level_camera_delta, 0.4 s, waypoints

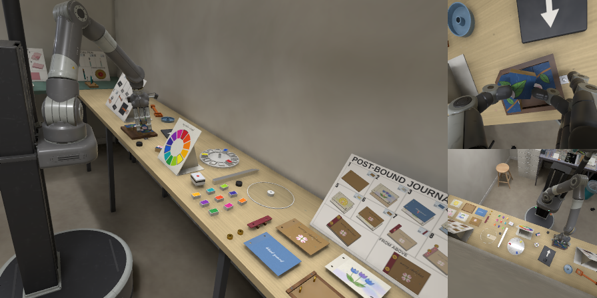R -409 538 1558, 9 96 28, 28 24 -93, 35, tips 0 -31 159, 30 97 176, 0 27 161, -30 106 171. Base. Camera 625, 5 40 92, 99 -12 0

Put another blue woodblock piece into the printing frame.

R487498473489551516485t500512494i500500500m500481491r500502499 B500500500
